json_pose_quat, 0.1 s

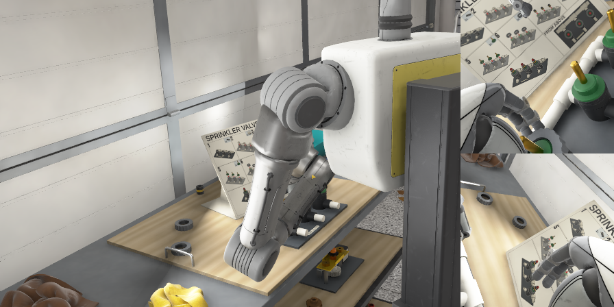R 606 -161 200, 0 1 -100, 55 84 0, 76, tips 11 5 134, 26 97 136, 7 97 136, -11 43 71. L 468 -8 94, 0 1 -100, -100 7 0, 55, tips 13 -15 134, 26 -87 135, 7 -86 135, -10 -43 71. Base. Camera -700 833 741, 83 -47 -30, -52 -85 -7
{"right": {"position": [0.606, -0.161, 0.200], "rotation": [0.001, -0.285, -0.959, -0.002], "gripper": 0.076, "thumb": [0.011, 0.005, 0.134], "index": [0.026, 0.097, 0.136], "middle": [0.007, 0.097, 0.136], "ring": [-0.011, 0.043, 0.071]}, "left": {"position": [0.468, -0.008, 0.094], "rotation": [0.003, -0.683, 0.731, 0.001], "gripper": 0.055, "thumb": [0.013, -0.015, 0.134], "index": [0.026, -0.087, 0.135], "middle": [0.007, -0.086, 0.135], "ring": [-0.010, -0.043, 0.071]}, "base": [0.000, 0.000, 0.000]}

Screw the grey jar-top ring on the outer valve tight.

{"right": {"middle": [0.007, 0.098, 0.136]}, "left": {"position": [0.469, -0.008, 0.095], "rotation": [-0.001, -0.571, 0.821, -0.001], "gripper": 0.038, "thumb": [0.014, -0.033, 0.131], "index": [0.025, -0.076, 0.134], "middle": [0.007, -0.076, 0.133], "ring": [-0.010, -0.043, 0.068]}}
